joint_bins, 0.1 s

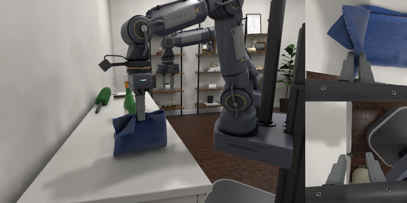R joints -61 51 -20 64 2 81 83, 403 166 944, 0 0 -100, -61 -79 0, 33. L joints 7 6 -57 88 -3 71 -11, 235 581 927, 2 -1 -100, 79 -61 2, 7. Torso joints 387. Camera -80 934 1072, 59 -77 -22, -80 -60 -4

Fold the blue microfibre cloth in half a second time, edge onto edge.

128 128 128 128 128 128 128 76 121 128 132 128 121 130 141 15 128
